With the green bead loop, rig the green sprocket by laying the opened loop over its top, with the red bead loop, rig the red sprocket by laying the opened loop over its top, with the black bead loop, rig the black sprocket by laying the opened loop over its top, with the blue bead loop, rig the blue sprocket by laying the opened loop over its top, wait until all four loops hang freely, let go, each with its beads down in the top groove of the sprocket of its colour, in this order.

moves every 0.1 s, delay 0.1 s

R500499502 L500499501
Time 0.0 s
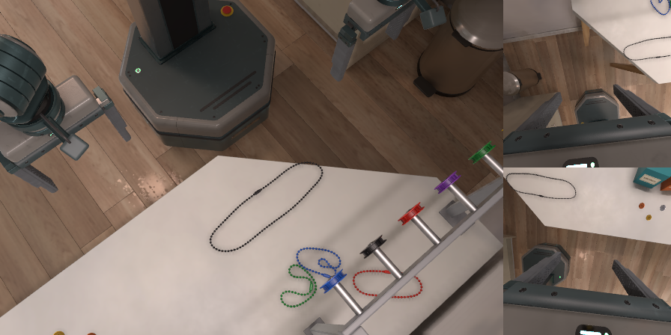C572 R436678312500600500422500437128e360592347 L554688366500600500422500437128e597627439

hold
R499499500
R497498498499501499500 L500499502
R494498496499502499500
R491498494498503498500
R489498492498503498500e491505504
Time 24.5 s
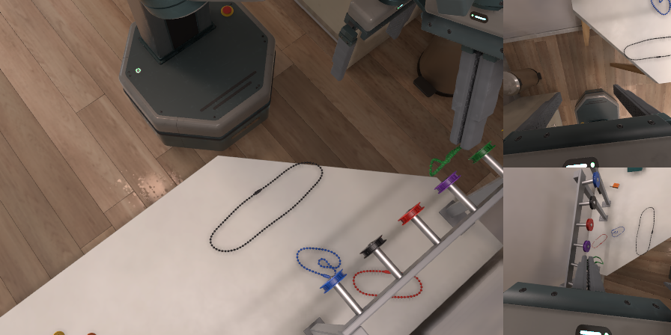C572 R565631300512586451445547569003e478604345 L554688366500600500422500437128e597626439

hold
hold
hold
hold
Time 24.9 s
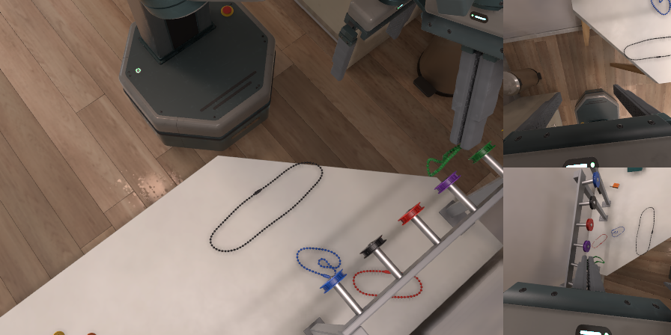C572 R565631300512586451445547569003e478604345 L554688366500600500422500437128e597626439

hold
hold
hold
hold
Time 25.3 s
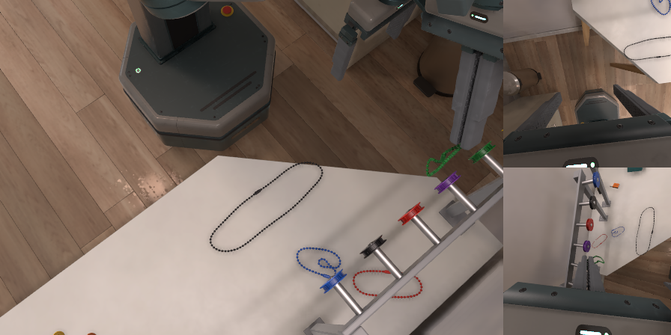C572 R565631300512586451445547569003e478604345 L554688366500600500422500437128e597626439

hold
hold
hold
hold
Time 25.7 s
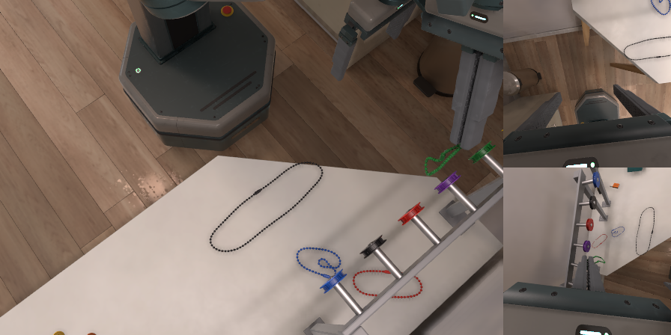C572 R565631300512586451445547569003e478604345 L554688366500600500422500437128e597626439

hold
hold
hold
hold
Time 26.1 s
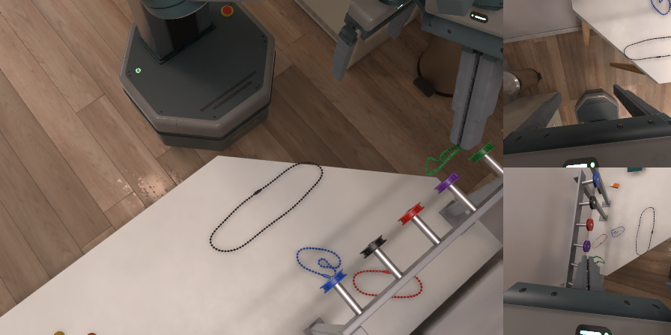C572 R565631300512586451445547569003e478604345 L554688366500600500422500437128e597626439

hold
hold
hold
hold
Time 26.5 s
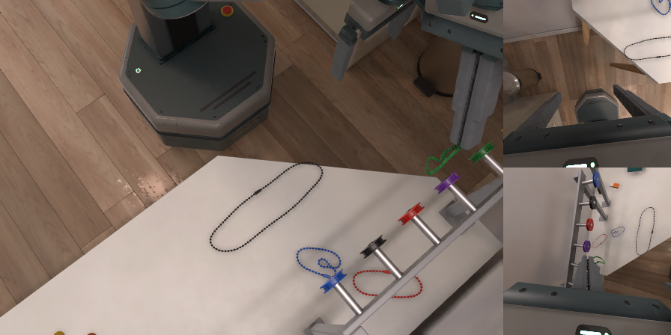C572 R565631300512586451445547569003e478604345 L554688366500600500422500437128e597626439

hold
R502503498
R505506496
R507507494
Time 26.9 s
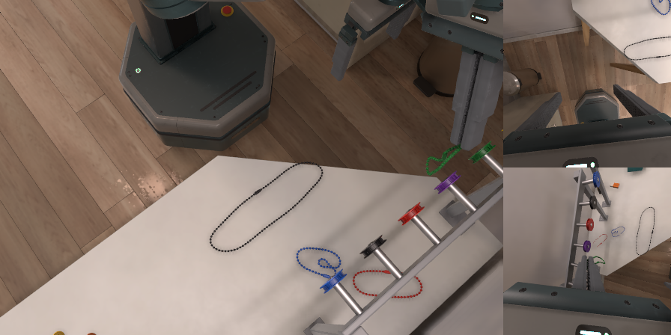C572 R566631300513586451445547569003e478604345 L554688367500600500422500437128e597626439

R506506494
R505503494
R504501494
R504500497
